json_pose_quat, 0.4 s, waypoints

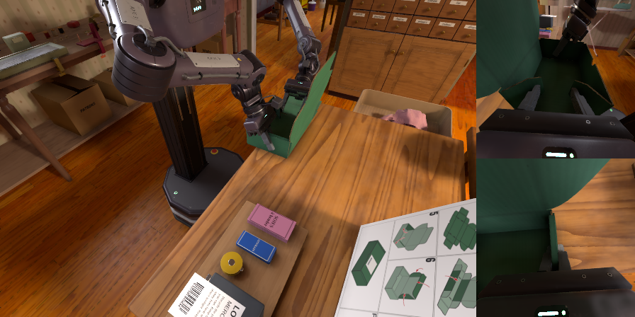R 438 -119 794, 47 -1 -88, -1 -100 0, 9. L 424 79 806, 6 -91 -42, -100 -5 -3, 61. Base. Camera 655 -658 1324, -38 58 -72, 86 51 -4
{"right": {"position": [0.438, -0.119, 0.794], "rotation": [0.003, 0.970, -0.005, 0.242], "gripper": 0.009}, "left": {"position": [0.424, 0.079, 0.806], "rotation": [0.362, 0.607, -0.585, 0.399], "gripper": 0.061}, "base": [0.000, 0.000, 0.000]}

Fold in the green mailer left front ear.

{"right": {"rotation": [0.001, 0.970, -0.006, 0.242], "gripper": 0.004}, "left": {"position": [0.423, 0.097, 0.806], "rotation": [0.348, 0.616, -0.578, 0.406], "gripper": 0.062}}
